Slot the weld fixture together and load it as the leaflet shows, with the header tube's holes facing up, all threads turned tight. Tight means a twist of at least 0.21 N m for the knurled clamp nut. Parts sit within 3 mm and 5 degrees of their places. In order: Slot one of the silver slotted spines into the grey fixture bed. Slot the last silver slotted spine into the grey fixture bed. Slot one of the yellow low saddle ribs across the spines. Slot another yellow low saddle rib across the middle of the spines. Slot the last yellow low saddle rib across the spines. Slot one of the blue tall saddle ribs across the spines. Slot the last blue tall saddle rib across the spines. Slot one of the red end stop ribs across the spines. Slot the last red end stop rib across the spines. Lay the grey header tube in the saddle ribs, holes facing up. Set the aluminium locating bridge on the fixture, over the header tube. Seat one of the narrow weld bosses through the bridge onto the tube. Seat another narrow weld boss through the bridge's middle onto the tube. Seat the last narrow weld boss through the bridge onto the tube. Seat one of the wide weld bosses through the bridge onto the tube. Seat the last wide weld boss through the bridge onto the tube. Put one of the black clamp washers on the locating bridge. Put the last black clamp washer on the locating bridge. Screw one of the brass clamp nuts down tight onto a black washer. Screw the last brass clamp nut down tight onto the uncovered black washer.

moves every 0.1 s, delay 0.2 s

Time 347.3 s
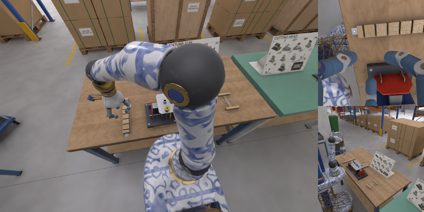C556 R451625327500600500542500591046t500469647i527515647m473516647e515530287

hold
hold
hold
R504501509t500501500i498499500m501499500
R509503519t500507500i493497500m506496500
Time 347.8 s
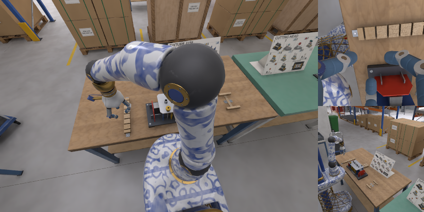C556 R451625327499600500542500591046t500469647i527515647m473516647e514530287

R514505531t500512500i489494500m511494500
R517507540t500512500i489494500m511494500
R520508546502502500500t500503499i495497498m504497498
R523508550503505499500t500512495i484491492m515491492
